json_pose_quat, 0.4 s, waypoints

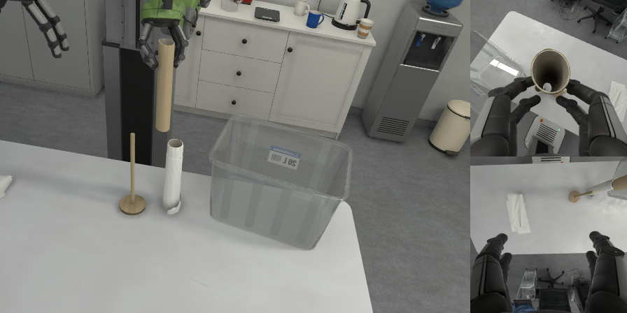R 635 -39 533, 0 0 -100, 0 100 0, 126, tips 18 -74 147, 18 74 147, -18 74 147, -18 -74 147. L 488 216 469, 50 22 -84, 42 -91 1, 33, tips 18 24 147, 18 -25 147, -18 -21 146, -18 21 146. Camera 1392 401 908, -80 3 -60, -8 98 15
{"right": {"position": [0.635, -0.039, 0.533], "rotation": [0.001, 0.000, -1.000, 0.000], "gripper": 0.126, "thumb": [0.018, -0.074, 0.147], "index": [0.018, 0.074, 0.147], "middle": [-0.018, 0.074, 0.147], "ring": [-0.018, -0.074, 0.147]}, "left": {"position": [0.488, 0.216, 0.469], "rotation": [0.056, -0.937, -0.206, -0.277], "gripper": 0.033, "thumb": [0.018, 0.024, 0.147], "index": [0.018, -0.025, 0.147], "middle": [-0.018, -0.021, 0.146], "ring": [-0.018, 0.021, 0.146]}}

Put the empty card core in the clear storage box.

{"right": {"position": [0.634, -0.039, 0.532]}, "left": {"position": [0.463, 0.314, 0.470], "rotation": [0.080, -0.921, -0.270, -0.269], "gripper": 0.029, "thumb": [0.018, 0.023, 0.146], "index": [0.018, -0.023, 0.147], "middle": [-0.018, -0.022, 0.146], "ring": [-0.018, 0.022, 0.146]}}
